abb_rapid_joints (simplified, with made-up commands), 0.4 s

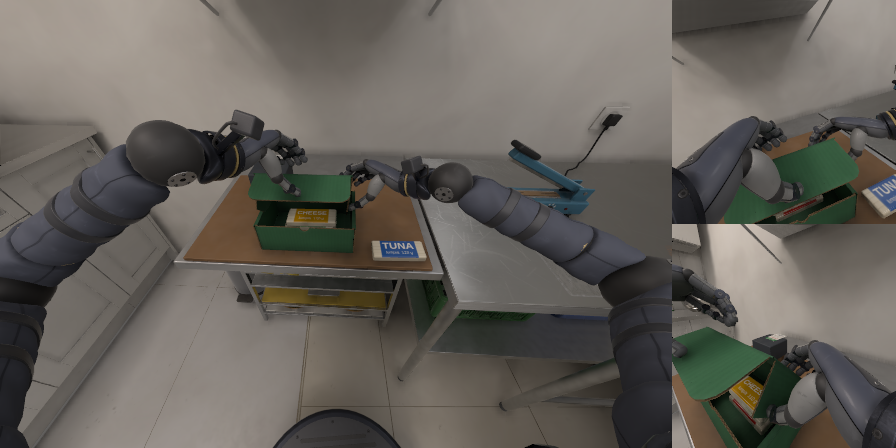R joints 68 51 -64 110 71 -33 51, 576 -61 944, 9 72 -69, 90 23 36, 61, tips 14 9 124, 21 85 125, 4 86 125, -13 85 122, -27 81 109. L joints 75 42 -52 124 52 -70 73, 532 47 1025, 25 -53 -81, -93 11 -36, 66, tips 16 -6 124, 21 -87 125, 4 -87 125, -12 -87 122, -27 -88 110. Torso joints 540. Base. Head -3 43. Camera 133 -5 1257, 73 -4 -68, -6 -100 0
T_ROB_R: MoveAbsJ [68.1,50.9,-63.5,109.9,70.6,-33.2,51.4], v10, fine, tool0;
T_ROB_R: g_MoveTo 60.8;
T_ROB_R: Set_thumb [14.0,9.3,124.0];
T_ROB_R: Set_index [21.3,84.6,125.3];
T_ROB_R: Set_middle [4.0,85.7,125.2];
T_ROB_R: Set_ring [-12.8,85.3,121.6];
T_ROB_R: Set_little [-27.1,80.7,108.7];
T_ROB_L: MoveAbsJ [74.9,42.3,-52.0,123.5,52.2,-70.2,73.1], v10, fine, tool0;
T_ROB_L: g_MoveTo 65.5;
T_ROB_L: Set_thumb [15.7,-6.5,124.3];
T_ROB_L: Set_index [21.1,-87.1,125.0];
T_ROB_L: Set_middle [4.1,-87.0,125.4];
T_ROB_L: Set_ring [-12.5,-87.4,121.8];
T_ROB_L: Set_little [-27.0,-87.9,109.6];
Set_torso [540.0];
Set_base [0.0,0.0,0.0];
Set_head [-3.5,43.0];

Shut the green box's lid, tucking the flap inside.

T_ROB_R: MoveAbsJ [66.6,56.0,-62.0,112.4,69.3,-32.7,53.4], v100, fine, tool0;
T_ROB_R: g_MoveTo 55.6;
T_ROB_R: Set_thumb [15.1,18.0,124.0];
T_ROB_R: Set_index [20.4,84.6,125.3];
T_ROB_R: Set_middle [4.0,86.6,125.1];
T_ROB_R: Set_ring [-12.0,85.4,121.6];
T_ROB_R: Set_little [-27.2,74.0,108.8];
T_ROB_L: MoveAbsJ [62.3,45.4,-53.2,130.4,27.3,-58.0,75.9], v150, fine, tool0;
T_ROB_L: g_MoveTo 65.0;
T_ROB_L: Set_thumb [14.9,-6.6,124.3];
T_ROB_L: Set_index [21.1,-87.4,124.9];
T_ROB_L: Set_middle [4.1,-87.2,125.4];
T_ROB_L: Set_ring [-12.5,-87.2,121.8];
T_ROB_L: Set_little [-27.1,-88.7,109.5];
